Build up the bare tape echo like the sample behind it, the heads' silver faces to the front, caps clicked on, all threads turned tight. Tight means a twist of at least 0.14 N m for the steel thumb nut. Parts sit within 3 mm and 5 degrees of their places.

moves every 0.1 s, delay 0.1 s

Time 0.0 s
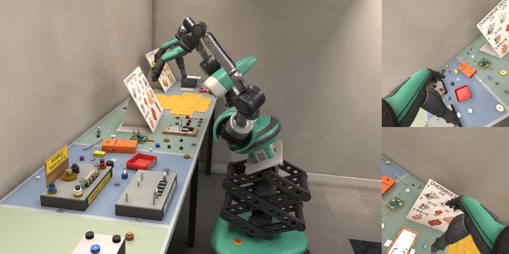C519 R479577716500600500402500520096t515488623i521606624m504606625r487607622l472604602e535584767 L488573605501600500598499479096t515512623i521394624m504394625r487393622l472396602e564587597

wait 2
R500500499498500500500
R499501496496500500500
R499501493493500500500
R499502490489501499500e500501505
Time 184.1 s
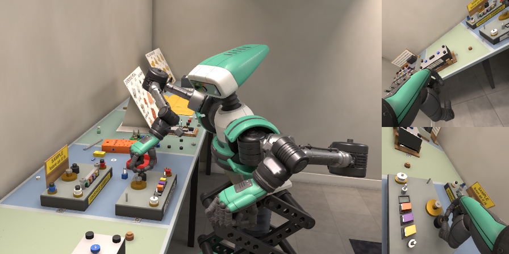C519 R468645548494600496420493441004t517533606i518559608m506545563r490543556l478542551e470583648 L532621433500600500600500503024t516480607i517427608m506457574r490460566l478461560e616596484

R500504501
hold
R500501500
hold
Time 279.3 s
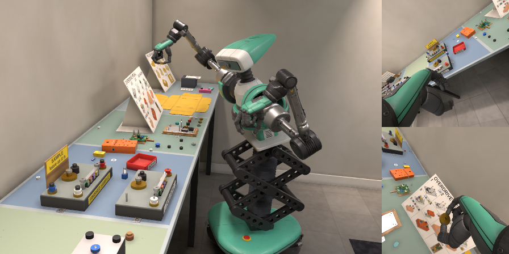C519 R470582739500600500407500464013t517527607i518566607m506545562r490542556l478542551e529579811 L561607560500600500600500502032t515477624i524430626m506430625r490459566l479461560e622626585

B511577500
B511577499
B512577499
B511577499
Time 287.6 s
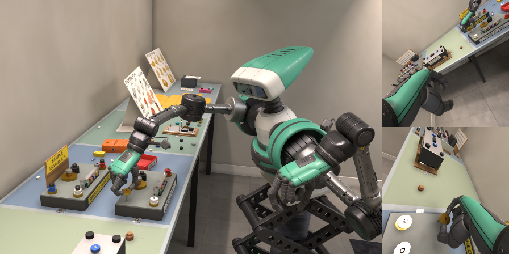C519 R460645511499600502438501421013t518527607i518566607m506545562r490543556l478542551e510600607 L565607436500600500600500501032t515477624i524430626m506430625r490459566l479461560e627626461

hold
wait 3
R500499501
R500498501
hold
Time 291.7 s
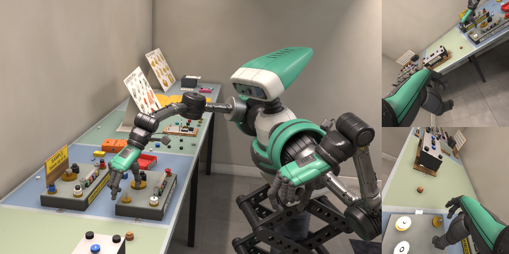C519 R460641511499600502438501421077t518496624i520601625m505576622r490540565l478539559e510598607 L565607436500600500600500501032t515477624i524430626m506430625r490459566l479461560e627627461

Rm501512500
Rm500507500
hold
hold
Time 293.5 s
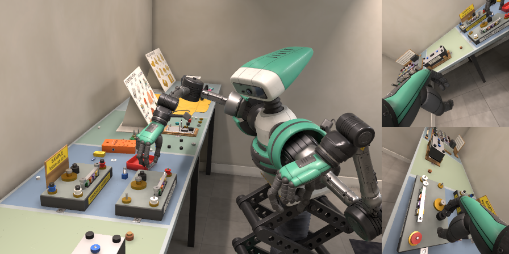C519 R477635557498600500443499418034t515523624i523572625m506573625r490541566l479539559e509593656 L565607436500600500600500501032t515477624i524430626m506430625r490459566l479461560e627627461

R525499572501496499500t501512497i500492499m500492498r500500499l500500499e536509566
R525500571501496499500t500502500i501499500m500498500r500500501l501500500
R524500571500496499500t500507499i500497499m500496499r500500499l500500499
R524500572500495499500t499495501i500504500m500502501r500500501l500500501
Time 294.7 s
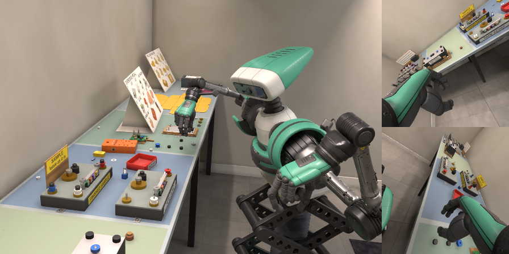C519 R508636640499600499457499410032t515524625i524570626m506570625r490540566l478539560e579613708 L566607436500600500600500501032t515477624i524430626m506430625r490459566l479461560e627626461

R518519553501497499500e543514492
R514524541
R509526527
R505523516
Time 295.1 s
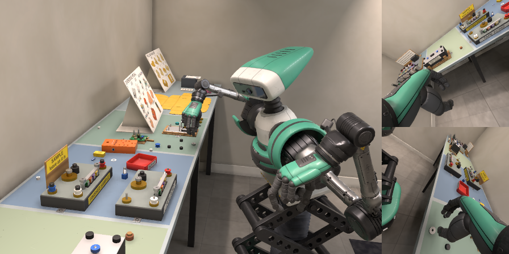C519 R514644660500600500459500409032t515524625i524570626m506570625r490540566l478539560e597619704 L566607436500600500600500501032t515477624i524430626m506430625r490459566l479461560e627626461

R502516507
R500509503500499500500
hold
R500501500500500500500
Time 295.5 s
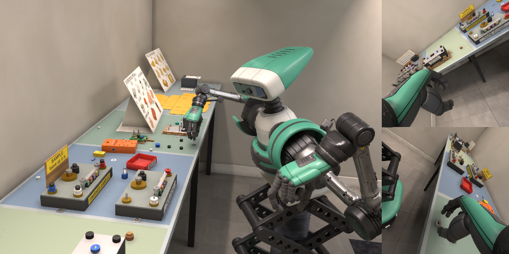C519 R515650662500600500460500408032t515524625i524570626m506570625r490540566l478539560e601619703 L566607436500600500600500501032t515477624i524430626m506430625r490459566l479461560e627626461

hold
hold
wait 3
R499509500
R497518501
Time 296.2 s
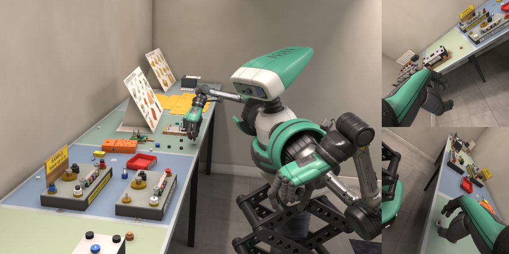C519 R515650662500600500460500408032t515524625i524570626m506570625r490540566l478539560e601619703 L566607436500600500600500501032t515477624i524430626m506430625r490459566l479461560e627626461

R497522501
R499519501
R500512500e502503499
hold
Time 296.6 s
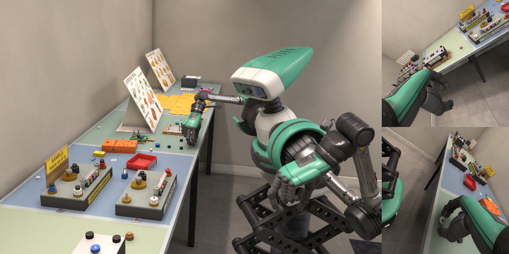C519 R514658663500600500460500408032t515524625i524570626m506570625r490540566l478539560e602618703 L565607436500600500600500501032t515477624i524430626m506430625r490459566l479461560e627626461

hold
hold
Rt500504500i500496500m500498501
Rt500506500i500494500m500495500
Ri500493500
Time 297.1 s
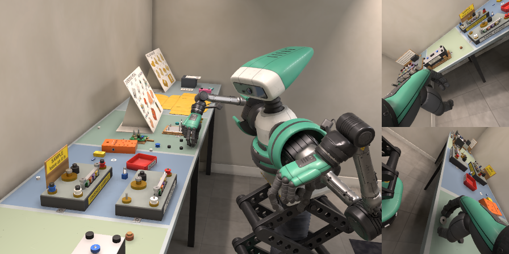C519 R514658663500600500460500408030t515524625i524569626m506569626r490540566l478539560e602619703 L566607436500600500600500501032t515477624i524430626m506430625r490459566l479461560e627626461

Rt500506500i500493500m500494500
Rt500507500i500493500m500495500
Rt500507499i500493499m500495500
Rt500509499i500493499m500494500
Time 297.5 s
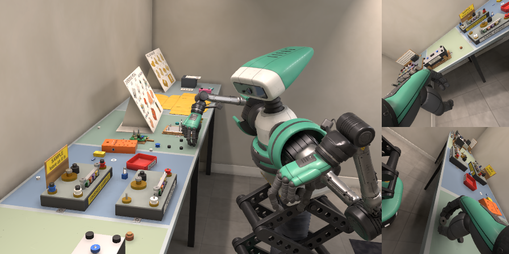C519 R515658663500600500460500408019t515527625i524561626m506562625r490540566l478539560e602619703 L566607436500600500600500501032t515477624i524430626m506430625r490459566l479461560e627626461

Rt500509499i500493500m500495500
Rt500505499i499499500m500499500
Rt501509497i499498498m500498498r500500499l501500499
Rt501514495i498497497m500497497r500500497l501500497
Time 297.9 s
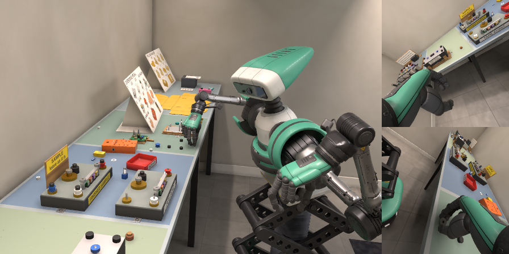C519 R515658663500600500460500408015t514528626i524557626m506560626r490540566l478539560e602619703 L566607436500600500600500501032t515477624i524430626m506430625r490459566l479461560e627626461

Rt502516495i499495497m500495497
R500500499i499494498r500500497
R499491499t501513497r500500497l501500497
R497481499499501500500
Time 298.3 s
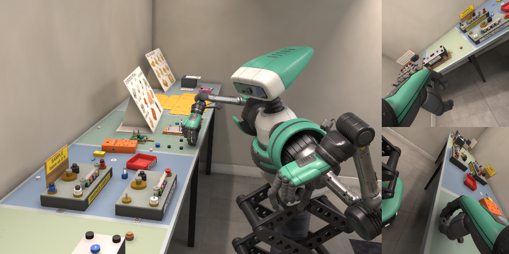C519 R514658663500600500460500408013t515531624i524558625m507560625r490540563l479539557e602619703 L566607436500600500600500501032t515477624i524430626m506430625r490459566l479461560e627626461

R495471497500503500500
R493467493500504500500i498493498m499494498r500500497l500500498
R489464484500506500500e481497506
R485463475500507500500e471494507
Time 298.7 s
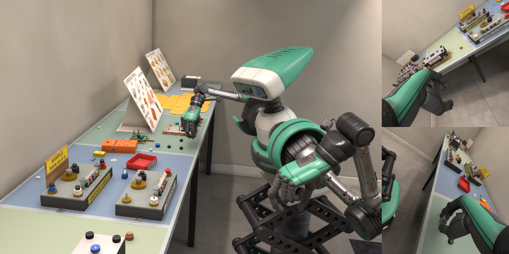C519 R512647661500600500456500410013t514531625i524558625m506560625r490540560l479539554e599618704 L566607436500600500600500501032t515477624i524430626m506430625r490459566l479461560e627626461

R482466462500509500500r500501498l500501498e464491508
R480471451500511500500e456486507
R479478441500512500500e449483505
R479484435500513500500r500501499l500501499
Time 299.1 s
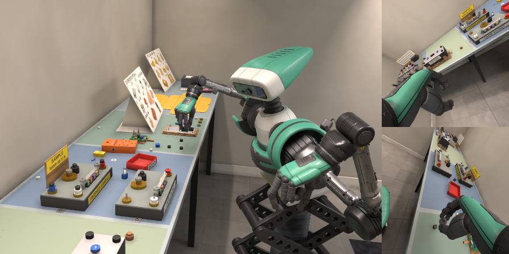C519 R505634645500600500445500417013t514531625i524558626m506560625r490541558l479540552e585615707 L565606436500600500600500501032t515477624i524430626m506430625r490459566l479461560e627626461

R480491431499513500500
R482494429499514501500
R486498428500514501500r499501499l500501499
R488498427500514501500e425478467
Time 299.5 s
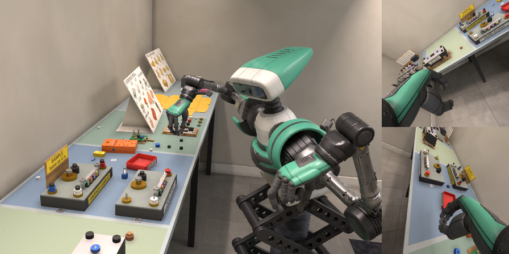C519 R497630618501600500431501428013t514531625i524558626m506560625r490542557l478541551e559607706 L565607436500600500600500501032t515477624i524430626m506430625r490459566l479461560e627626461

R490500427499514501500e429476456
R490500427500515501500e433474447
R492501427500515501500
R493500427500514501500
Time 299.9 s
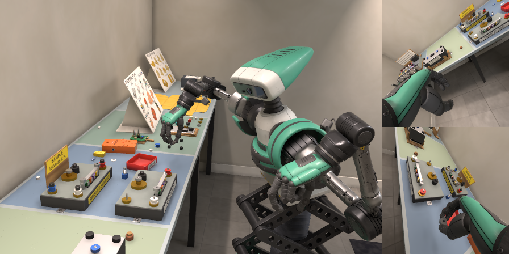C519 R492630589501600500418501443013t514531625i524558626m506560625r490542556l478542551e530597690 L566607436500600500600500501032t515477624i524430626m506430625r490459566l479461560e627626461

R494500429499513501500
R495502433500512501500e469484428
R495505442500511501500e479489435
R495508453500508501500e487494447
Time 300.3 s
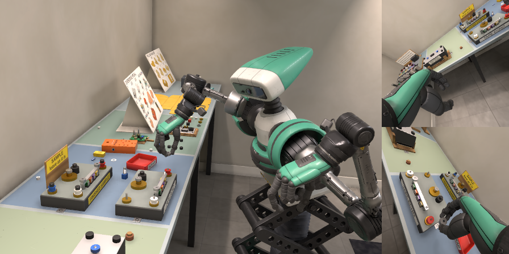C519 R490630561501600500410501457013t514531625i524558626m506560625r490542556l478542551e511590661 L565607436500600500600500501032t515477624i524430626m506430625r490459566l479461560e627626461

R496512468500505500500e492501465
R497513482500503500500e496502480
R499509493
R500506498
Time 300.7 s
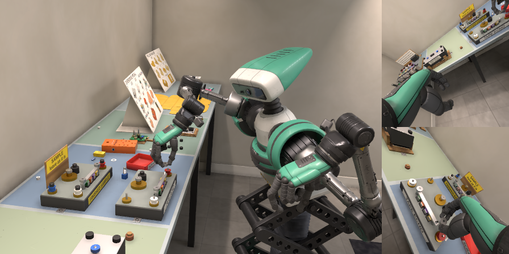C519 R488635549501600500407501463013t514531625i524558626m506560625r490542556l478542551e507589645 L565607436500600500600500501032t515477624i524430626m506430625r490459566l479461560e626627461

R500504500
hold
hold
hold
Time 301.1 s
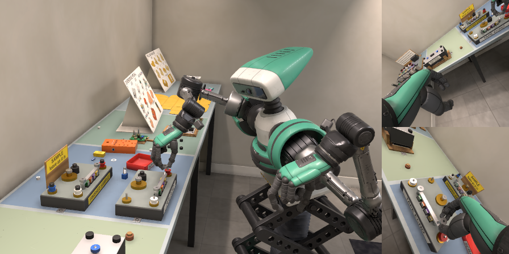C519 R488636549500600500407500464013t514531625i524558626m506560625r490542556l478542551e507590644 L565607436500600500600500501032t515477624i524430626m506430625r490459566l479461560e627627461

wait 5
R500501500499500501500
R500502499499500502500
R501503499
R501502499499500502500
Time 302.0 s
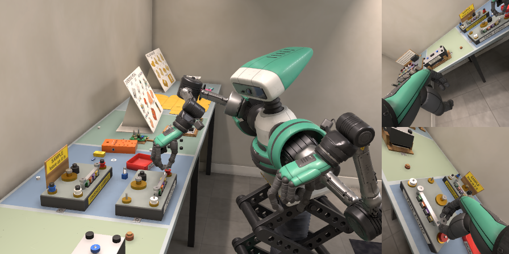C519 R488636549499600499407499464013t514531625i524558626m506560625r490542556l478542551e507590645 L566607436500600500600500501032t515477624i524430626m506430625r490459566l479461560e627627461

R501503500
R500503500
R500503500
R500503500
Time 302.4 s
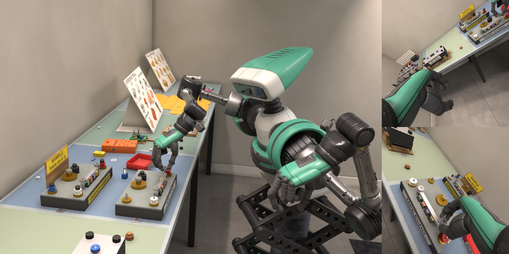C519 R488638549497600498407497464013t514531625i524558626m506560625r490542556l478542551e507590645 L566607436500600500600500501032t515477624i524430626m506430625r490459566l479461560e627627461

R500504500
R500504500
hold
hold
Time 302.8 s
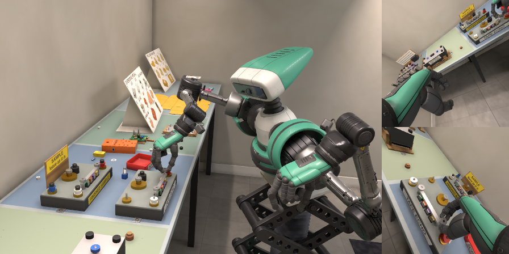C519 R488639548498600498407497464013t514531625i524558626m506560625r490542556l478542551e507591645 L566607436500600500600500501032t515477624i524430626m506430625r490459566l479461560e627627461

hold
R500501500t501509498i499494498m500496498r500501500
R500503500t500503499i500498499m500499499r500501500
Rt500499500i500501500m500501500r500499500
R501501502t500499500i500502500m500502500r500499500
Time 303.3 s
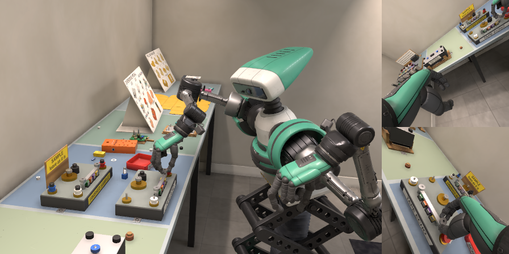C519 R488640548498600498407497464014t514530625i524558625m506560625r490543556l478542551e507591645 L566607436500600500600500501032t515477624i524430626m506430625r490459566l479461560e627627461

R501500510501500498500t500499500i500502500m500502500
R502500518501500497500t500498500i500502500m500503500
R502501522t500497500i499502499m500503500
R502501519
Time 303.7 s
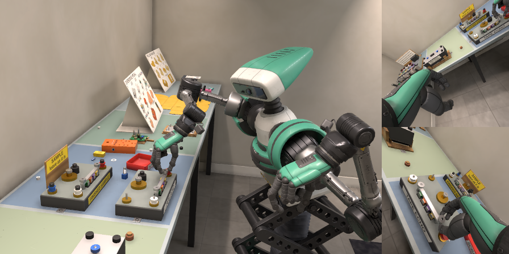C519 R488640551499600499407499464020t514529625i525566627m506562625r490542556l478542551e507592648 L566607436500600500600500501032t515477624i524430626m506430625r490459566l479461560e627627461

R492500503i498495498e501498501
R482499485m500501500l500500501
R488500478t501501500i500501500r500498503l500499501
R503501480r500499506l501498505
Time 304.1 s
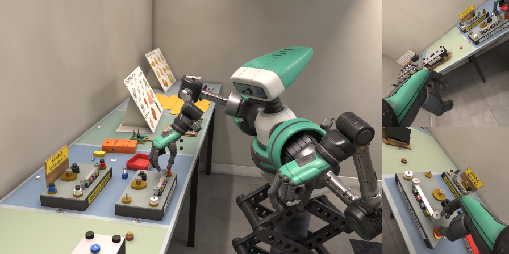C519 R485640553500600499407500464023t514526625i524564625m506565625r490542556l478542551e507592649 L566606437500600500600500501032t515477624i524430626m506430625r490459566l479461560e627626461

R509499482r500499505l500499503
R508498480t505503500r500500504l500499502
R510499485t507506499l500500502
R514500495t506508499r500500502
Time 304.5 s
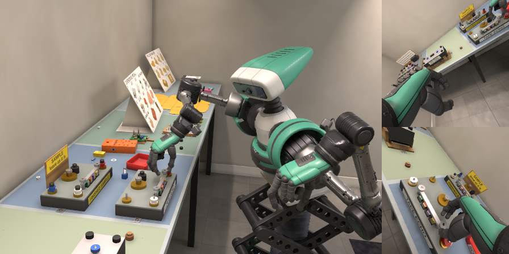C519 R487640546501600499407500463028t511522625i524565625m506565625r490540562l478540554e506592642 L566606437500600500600500501032t515477624i524430626m506430625r490459566l479461560e627626461

R514500505r500500502
R508499511500500500500t500501500r500500502l501500502
R498499520t499499500r500500502e502498519
R492500528t498499500e504498528
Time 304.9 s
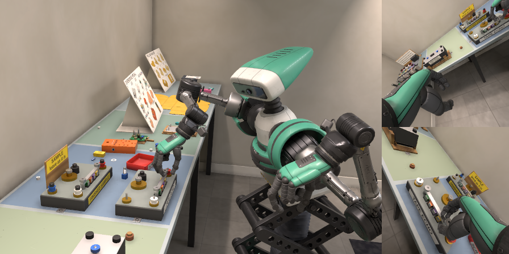C519 R491640546500600499407500463022t517529624i524565625m506567626r490540564l478540557e506592641 L566607436500600500600500501032t515477624i524430626m506430625r490459566l479461560e627626461

R493501529m500495499l500500501
R496500523m500497499l500500501
R490501504i499494499m500499500
R481500485
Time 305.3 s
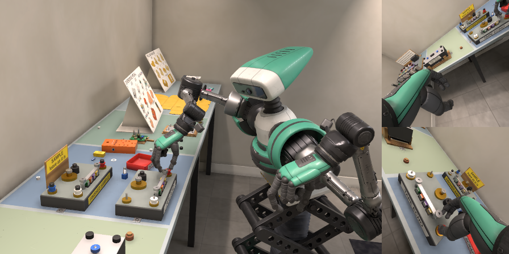C519 R489641555500600499407500463023t515529624i524567626m506565625r490540565l478540558e508592651 L565607436500600500600500501032t515477624i524430626m506430625r490459566l479461560e627626461

R488500477i500499500l500499501
R503500480i500501500
R509499482t501500500i500501500r500500501
R508499480t506501500
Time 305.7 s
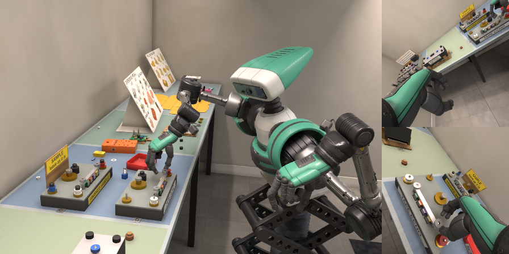C519 R485641549501600500407501464023t510527624i524565625m506565625r490540565l478539559e506592645 L565607436500600500600500501032t515477624i524430626m506430625r490459566l479461560e627626461

R511499485t508505500e500495486
R515500494t508509499
R514500505
R508499511t500501500
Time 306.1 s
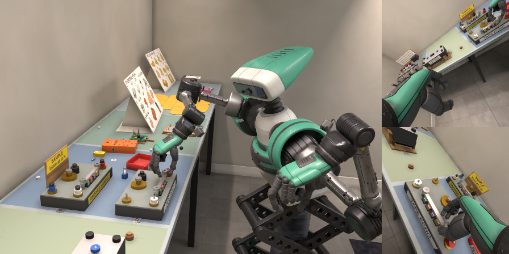C519 R489641544500600500407500463022t516528624i524565625m506565625r490540566l478539559e506591640 L566607436500600500600500501032t515477624i524430626m506430625r490459566l479461560e627626461

R498499520t498499500
R492500528m500498499
R493501529m500495498
R496501522m500497499
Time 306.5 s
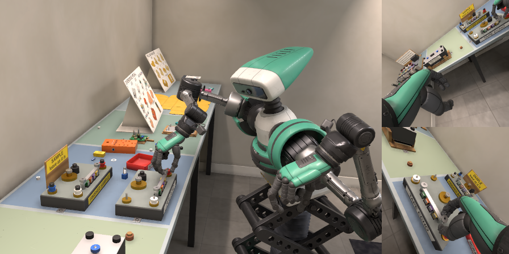C519 R490640550500600499407500463024t516529624i525569626m506567626r490540566l478539559e507592647 L565607436500600500600500501032t515477624i524430626m506430625r490459566l479461560e627626461

R490500503i499494499m500499500
R481499485e498497486
R488500478i500499500m500501500e497497479
R503500481e498497481
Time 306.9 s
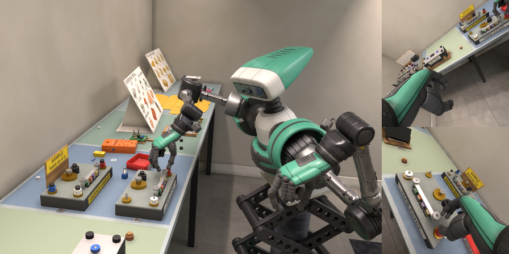C519 R485641553500600499407500463021t515529624i524565625m506565625r490540566l478539559e507593649 L566606436500600500600500501032t515477624i524430626m506430625r490459566l479461560e627626461

R509499482
R508499480
R510500485t508505500
R515500494t508508499
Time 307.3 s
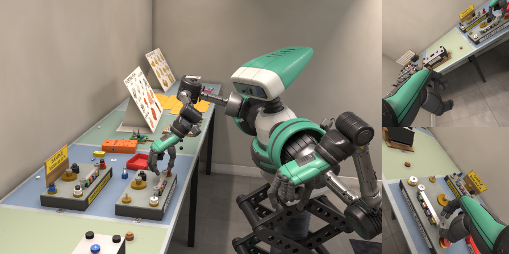C519 R487641546501600500407500463029t510522625i524565625m506566625r490540566l478539559e506592642 L566606437500600500600500501032t515477624i524430626m506430625r490459566l479461560e627626461

R514500504
R509499509t500501500
Rt498499500
R501500503m500498500
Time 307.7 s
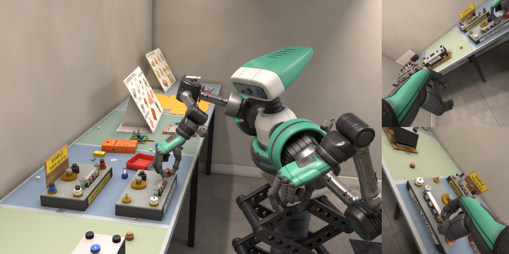C519 R491641545500600499407500463022t518529624i524565625m507567625r490540566l478539559e506592641 L566607436500600500600500501032t515477624i524430626m506430625r490459566l479461560e627626461

R501500502
R501500502m499495499
hold
R498500508m499494498
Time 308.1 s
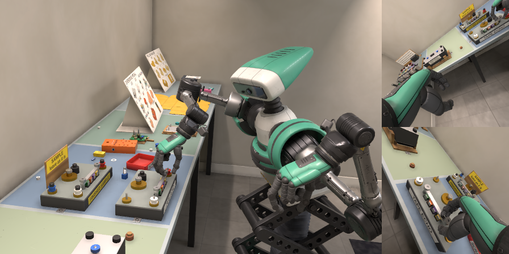C519 R492641546500600499407500463024t516528624i524565625m507569626r490540566l478539559e506592642 L565607436500600500600500501032t515477624i524430626m506430625r490459566l479461560e627626461

R492501521m499493498e503498520
R491501529m499492498e504500528
R496500528m499491497
R495500514m501500500
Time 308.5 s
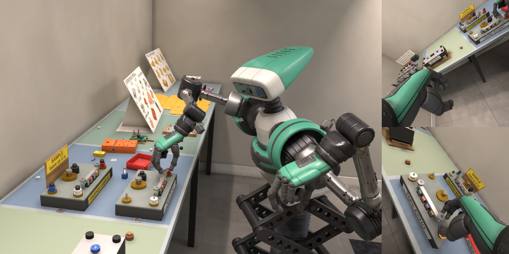C519 R489641553500600499407500463023t516528624i525570626m506563625r490540566l478539559e507591648 L565607436500600500600500501032t515477624i524430626m506430625r490459566l479461560e627626461

R484500493i499495499m501503501
R483500480i500499500
R496501479
R508500481i500501500m500501500
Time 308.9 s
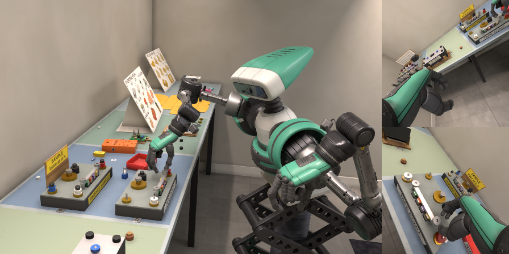C519 R484641551501600500407500464022t515528624i524565625m507564625r490540566l478539559e507593648 L565607436500600500600500501032t515477624i524430626m506430625r490459566l479461560e627626461

R508499480
R508499482t506504500e499497483
R513500490t507507500e500496491
R515500500t505509499e501496498
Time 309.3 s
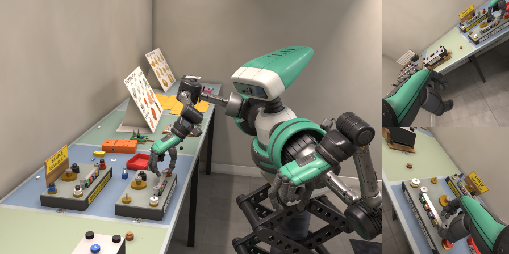C519 R488641544500600500407500463025t514525624i524565625m507565625r490540566l478539559e506592641 L566607436500600500600500501032t515477624i524430626m506430625r490459566l479461560e627626461

R512499507t501502500e501497506
R503498515t499500500
R494501525
R491501530m499496499
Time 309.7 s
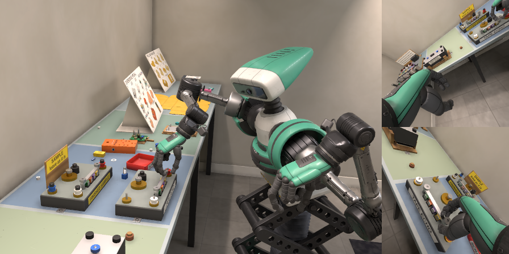C519 R491640547500600499407500463023t516529624i524565625m507570626r490540566l478539559e506591642 L566607436500600500600500501032t515477624i524430626m506430625r490459566l479461560e627627461

R496501527t499499500m499494498
R494500513i499494499m499498500
R484500493i499495499m499500500
R483500480i500498500m500501500e497498481
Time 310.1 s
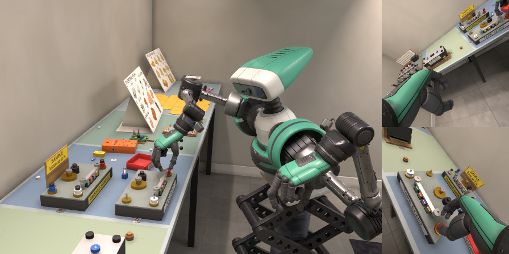C519 R488641555500600499407500463021t515529624i524565625m506565625r490540566l478539559e508593652 L566606437500600500600500501032t515477624i524430626m506430625r490459566l479461560e627627461

R496501479i500501500
R507499481i500501500
R508499480t503501500i500501500
R508499482t506504500
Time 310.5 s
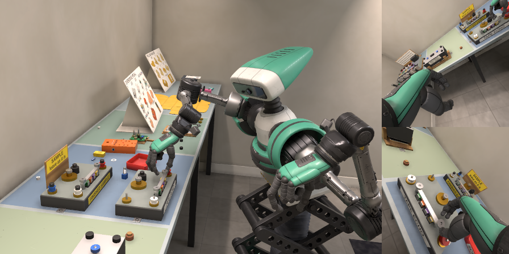C519 R486641548501600500407501463027t509524624i524565625m506565625r490540566l478539559e506592644 L565606436500600500600500501032t515477624i524430626m506430625r490459566l479461560e627626461

R513499490t508508499
R515499500t506509499
R512499508t501502500
R503499516t499499500
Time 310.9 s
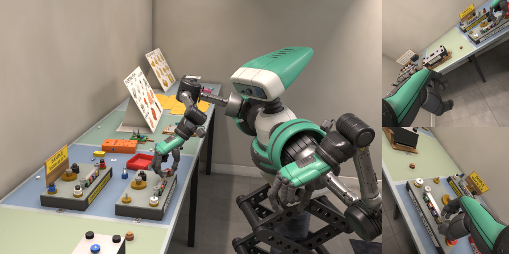C519 R491641545500600500407500463021t517530624i524565625m506566625r490540566l478539559e506592640 L565607436500600500600500501032t515477624i524430626m506430625r490459566l479461560e627626461

R494500524t498498500e503499524
R492501529m499496499
R496500527m499494499
R494501514i499494499m500498500
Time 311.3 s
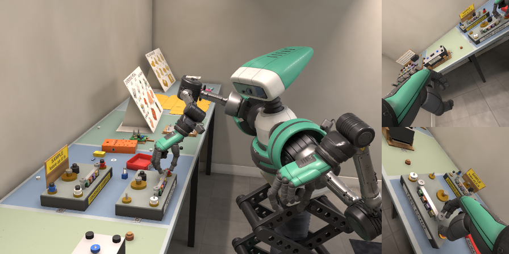C519 R489641553500600499407500463025t516528624i525571626m506566625r490540566l478539559e507592648 L565607436500600500600500501032t515477624i524430626m506430625r490459566l479461560e627626461

R484500493i499494499
R483500480i500499500m500501500
R496500479m500501500
R507500481
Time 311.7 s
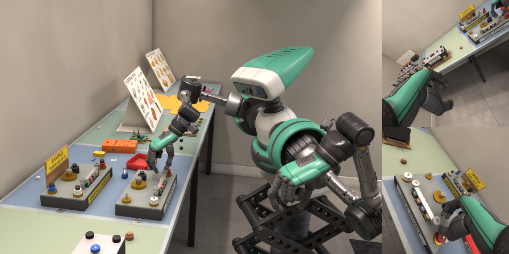C519 R484641551501600500407500464022t515528624i524565625m506565625r490540566l478539559e507593648 L565607436500600500600500501032t515477624i524430626m506430625r490459566l479461560e627626461

R508499480e499495478
R509500482t506504500
R513500490t508508500
R515500500t505509499
